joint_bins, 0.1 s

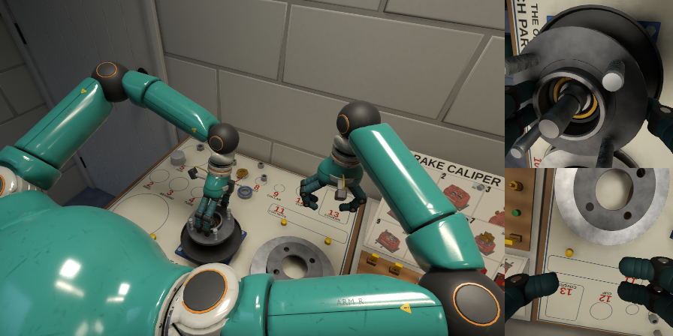R joints 115 100 -62 114 114 -104 -59, 417 -339 215, -1 0 -100, -26 97 0, 47, tips 0 -33 129, 12 31 130, -12 31 130. L joints 138 32 -92 101 -54 74 90, 342 -74 103, -25 0 -97, 97 1 -25, 90, tips 0 55 145, 12 -52 147, -12 -52 147. Torso joints 373. Base. Camera -42 -337 710, 68 29 -67, 43 -90 5

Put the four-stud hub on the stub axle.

128 128 128 128 128 128 128 95 128 128 128 128 128 128 128 128 128 128 128 128 128 128 128 128 190 128 129 128 128 127 128 128 127 128 128 128 128 128
